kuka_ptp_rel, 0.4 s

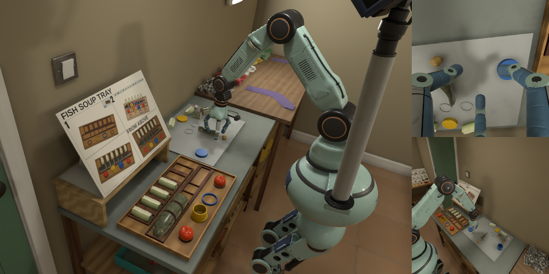R joints 12 34 110 4 29 -68, 447 -93 103, 1 1 -100, 60 80 1, 61, tips 0 -39 147, 33 19 146, -33 19 146. Torso joints 291. Base. Camera 90 1057 885, 27 -78 -56, -91 -40 11

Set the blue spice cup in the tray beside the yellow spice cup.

PTP_REL {A1 10.51, A2 6.32, A3 -13.64, A4 1.18, A5 7.79, A6 -9.55}
GRIP(61.6)
